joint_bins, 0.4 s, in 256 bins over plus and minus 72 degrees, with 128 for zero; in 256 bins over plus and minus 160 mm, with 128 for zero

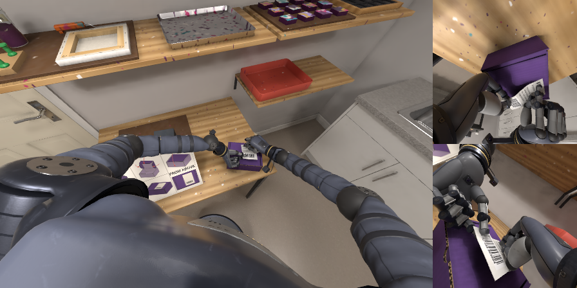R joints 50 16 -97 47 14 31 43, 572 34 91, 23 53 -82, 32 75 58, 0, tips 21 44 80, 18 48 125, 6 43 74, -10 40 66, -22 39 60. L joints 34 35 -73 86 -105 34 -21, 489 23 109, 45 -87 -21, 33 -6 94, 0, tips 16 -39 124, 17 -50 125, 7 -44 67, -10 -42 59, -22 -40 54. Torso joints 899. Base. Head 22 58. Camera 114 26 796, 49 20 -85, 37 -93 0

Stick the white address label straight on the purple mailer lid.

127 126 128 125 128 130 128 0 128 128 128 128 128 128 128 128 128 128 128 128 128 128 128 128 128 128 128 128 128 128 0 128 128 128 128 128 128 128 128 128 128 128 128 128 128 128 128 128 128 128 128 128
